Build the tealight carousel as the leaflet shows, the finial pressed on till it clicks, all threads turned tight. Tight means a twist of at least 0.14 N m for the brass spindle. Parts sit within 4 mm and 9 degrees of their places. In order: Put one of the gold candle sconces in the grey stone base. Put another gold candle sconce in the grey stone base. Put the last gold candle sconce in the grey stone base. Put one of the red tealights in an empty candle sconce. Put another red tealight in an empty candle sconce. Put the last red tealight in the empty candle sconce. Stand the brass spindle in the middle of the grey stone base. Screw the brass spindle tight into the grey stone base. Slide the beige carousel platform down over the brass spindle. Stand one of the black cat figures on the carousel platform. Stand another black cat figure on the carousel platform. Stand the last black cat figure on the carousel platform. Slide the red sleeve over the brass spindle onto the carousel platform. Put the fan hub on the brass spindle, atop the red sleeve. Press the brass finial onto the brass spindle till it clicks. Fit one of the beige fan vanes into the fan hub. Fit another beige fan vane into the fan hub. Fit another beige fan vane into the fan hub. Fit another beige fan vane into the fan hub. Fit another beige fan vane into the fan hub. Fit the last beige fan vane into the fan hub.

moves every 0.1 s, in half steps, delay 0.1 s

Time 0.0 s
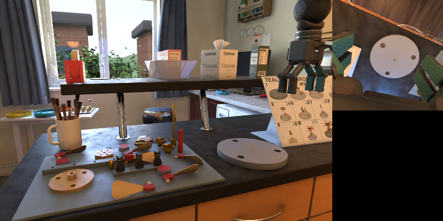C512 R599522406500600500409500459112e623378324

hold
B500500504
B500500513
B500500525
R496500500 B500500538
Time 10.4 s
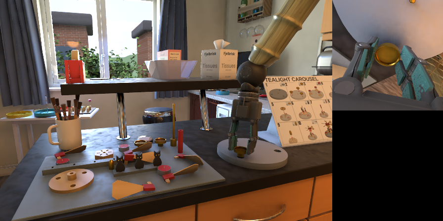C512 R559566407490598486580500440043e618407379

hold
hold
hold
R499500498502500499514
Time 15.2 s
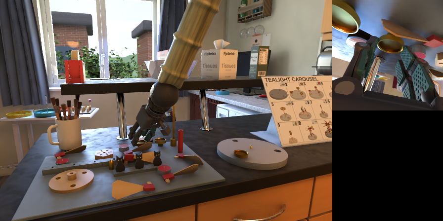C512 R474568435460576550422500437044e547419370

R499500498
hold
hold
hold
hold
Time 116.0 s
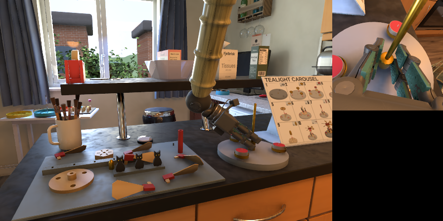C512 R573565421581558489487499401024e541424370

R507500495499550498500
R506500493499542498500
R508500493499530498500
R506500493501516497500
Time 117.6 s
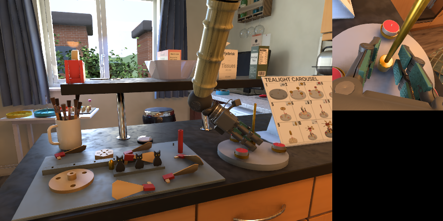C512 R574566421581557485482500402035e544427374

R497496497502422499500
R499498498500424500500
R499500498500426500500
R499500496501438502500
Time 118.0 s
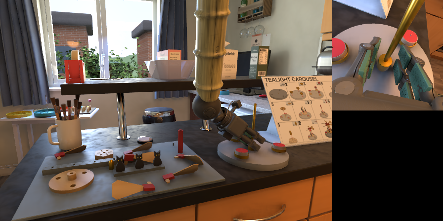C512 R574565421576557531539500408035e528421357

R496498495501456502464
R499498496500476500500
hold
hold
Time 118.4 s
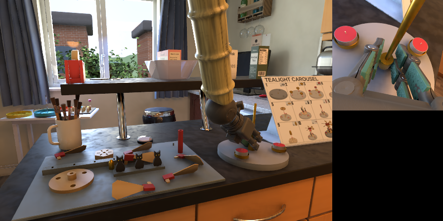C512 R573565421564558551563500422024e513425340

R505500496500504500500
R504500499500516500500
R504500499500528500500
R504500499500542500500
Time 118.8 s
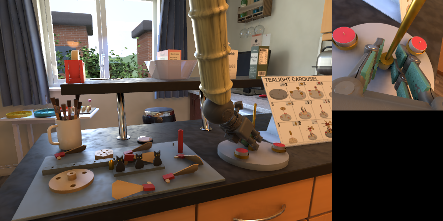C512 R573565421568557546556500417024e515424342

R506500498501552502500
R506500498501558502500
R506500498502558499500
R506500498502556499500
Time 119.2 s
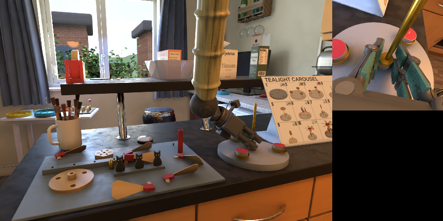C512 R573565421580558516521499402024e530421358

R506500498502556499500
R507500497502558499500
R507500497502558499500
R507500497502556499500
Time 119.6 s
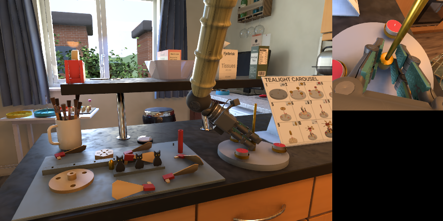C512 R573565421579558482478499402024e542426372

R507500495501554497500
R507500495501546497500
R507500495499534498500
hold
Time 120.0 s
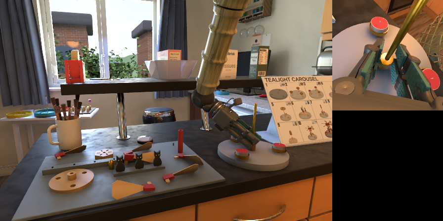C512 R573565421567558454444499417024e551430381

hold
R506500493499502498512
hold
hold
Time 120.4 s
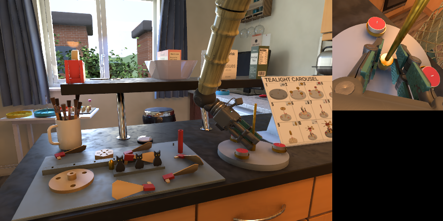C512 R574565421566558451441499419033e553432383

hold
hold
R497498497502490499500
R497498497502474499500
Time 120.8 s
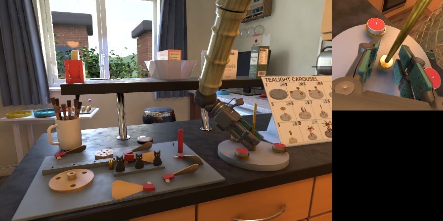C512 R574566420566557452441500419036e553432383

R499496496500458500500
R500498494500442500500
R499498496502434499500
R497496497502432499500
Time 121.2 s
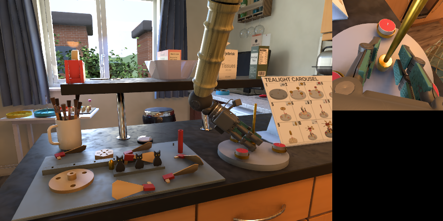C512 R574566420579557478473499404036e545428376

R497496499501432502500
R499498498501432502500
R499498498502432499500
R499498498502430499500
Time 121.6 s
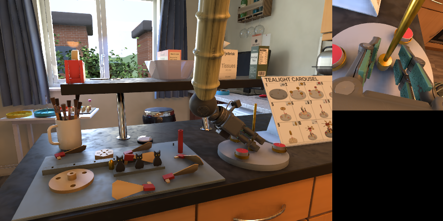C512 R574566420579558519523500403036e532422361

R497498497502438499500
R498498494501452502464
R500498496500470500500
R501498497500488500500
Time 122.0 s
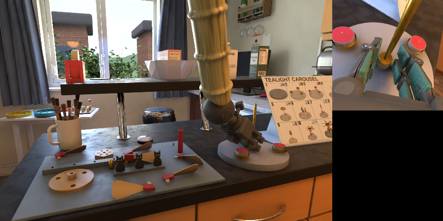C512 R574565420565558550561500421025e514424341

R503500497
hold
R503500497500510500500
R501498497500522500500
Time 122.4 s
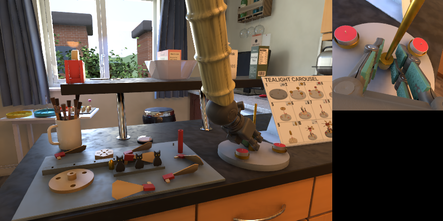C512 R573565420564557551562500422024e510426337

R504498499500536500500
R504498499501548502500
R504498499501556502500
R504498499501558502500
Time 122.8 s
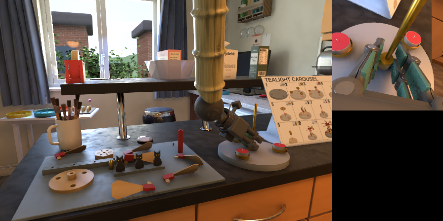C512 R573565420576557530537499407024e523422351

R504498499503558501500
R506498498502556499500
R506498498502556499500
R506500498502556499500
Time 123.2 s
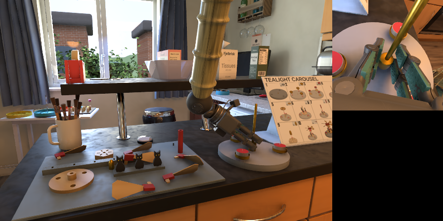C512 R573565420581558495494499400024e537424366

R506500498502558499500
R505500496501558497500
R507500495501550497500
R507500495501540497500
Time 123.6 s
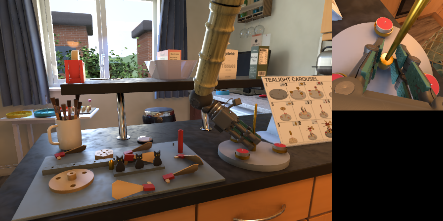C512 R573565420572558462454499411024e547429378

R504500494502526499500
R504500494500512500500
hold
R504500494499502498500
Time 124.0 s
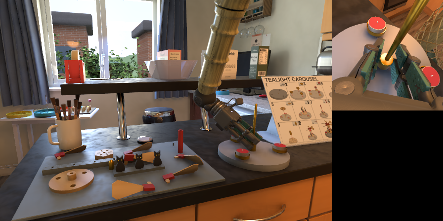C512 R573565420566558452441499419025e552431382

R504500494499502498511
hold
hold
hold
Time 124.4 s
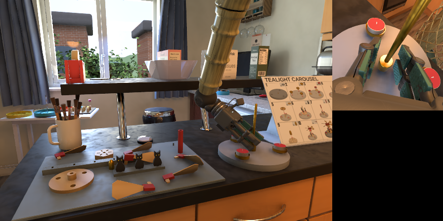C512 R574565420566558451441499419036e552431382

hold
R499498498500490500500
R499498498500474500500
R499498496502458499500
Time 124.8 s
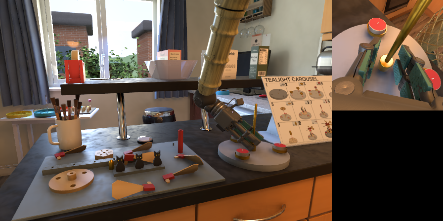C512 R574566420568557455445499416036e551431382

R498498494502444499500
R498496494502434499500
R498496494502430499500
R499498496500430500500
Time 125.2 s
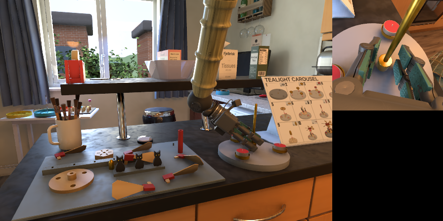C512 R574565419581557488485500401036e541426372

R499498498500432500500
R499498498503432501500
R497498499503432501500
R497496497500440500500
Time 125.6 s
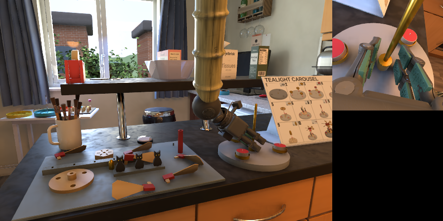C512 R574566419576557530536500407036e526422355

R498498494500452500464
R500500496500470500500
R501500497500488500500
hold
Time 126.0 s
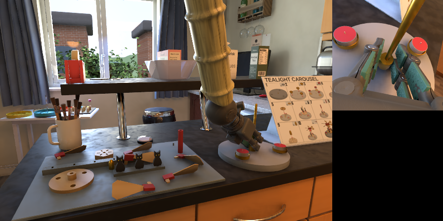C512 R574565419564557551562500422024e510426337

hold
R503498497500508500500
R503498497500520500500
R504498499500536500500
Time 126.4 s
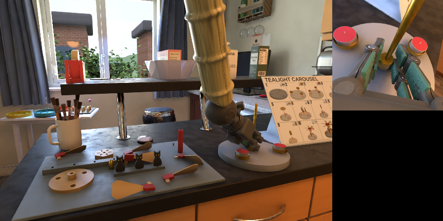C512 R574565419566557549560500420024e510426337

R504498499498550501500
R506498498499558503500
R506498498501560502500
R506500498501558502500
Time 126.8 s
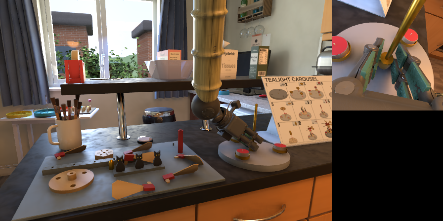C512 R573565419579558522527500404025e526422354

R507500497500558500500
R507500497500560500500
R507500495500560500500
R509500494500558500500
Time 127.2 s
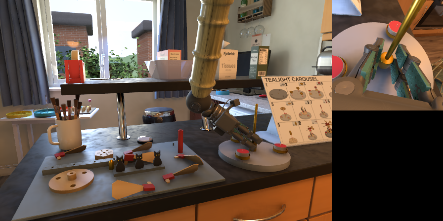C512 R573565420581558487484499401024e538425368

R509502494500558500500
R508502493499552498500
R506502493499540498500
R504502494502526499500
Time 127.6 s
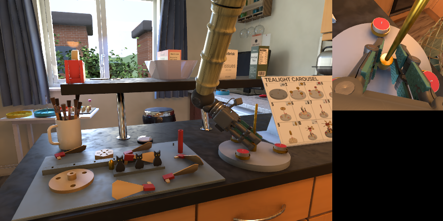C512 R573565420569557457448499415025e548430379

R504502494502512499500
hold
hold
R502502495499502498511
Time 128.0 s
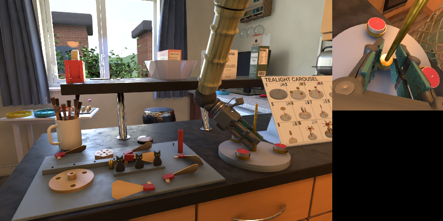C512 R574565420566558452441500419024e551431381

hold
R502500495
hold
R499498498500498500500
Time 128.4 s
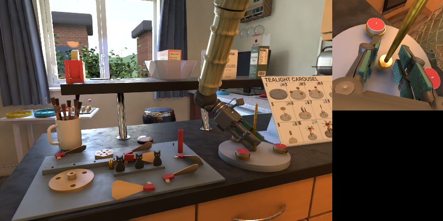C512 R574565419566557451441500419036e551431381

R499498498500484500500
R500498496500466500500
R500498494500450500500
R498498494502438499500
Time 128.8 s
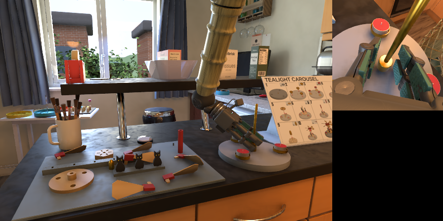C512 R574565419573557463456499410036e548430379

R497498497503432501500
R497498499501434502500
R497496499500446500500
R497498499500462500500
